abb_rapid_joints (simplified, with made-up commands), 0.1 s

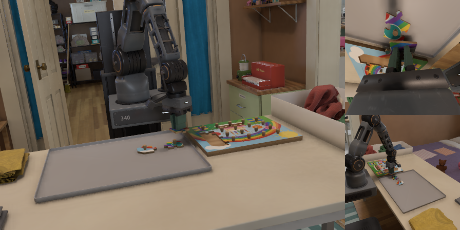R joints -21 24 128 -1 27 81, 402 123 68, 0 0 -100, -86 -51 0, 11. Torso joints 485. Base. Camera 1554 -85 424, -95 16 -26, 19 98 -9
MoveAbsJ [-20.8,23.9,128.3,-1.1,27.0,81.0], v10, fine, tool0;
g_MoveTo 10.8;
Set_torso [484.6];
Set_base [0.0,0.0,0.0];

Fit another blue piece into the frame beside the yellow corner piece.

MoveAbsJ [-28.6,26.1,124.6,-1.1,28.7,96.3], v400, fine, tool0;
g_MoveTo 0.0;
Set_base [0.1,0.0,0.0];
